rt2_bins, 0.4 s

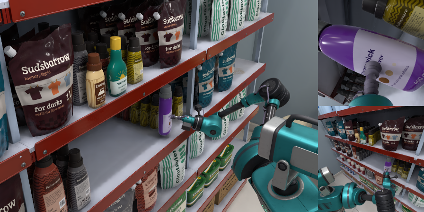R 282 -543 1143, 92 -32 20, 0 -53 -85, 0. Camera 583 719 1859, -17 -87 -46, -98 19 1

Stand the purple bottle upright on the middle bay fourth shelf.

0 156 153 128 128 128 75 255
